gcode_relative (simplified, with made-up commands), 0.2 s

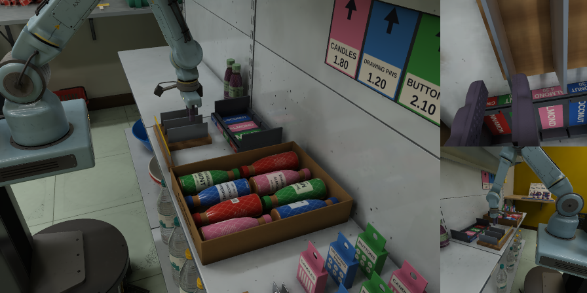R 495 3 113, 0 0 -100, 3 100 0, 24. Camera 232 -980 641, 29 79 -54, 94 -35 -1

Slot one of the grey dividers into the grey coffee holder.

G91 G1 X-9.5 Y-2.7 Z-28.5
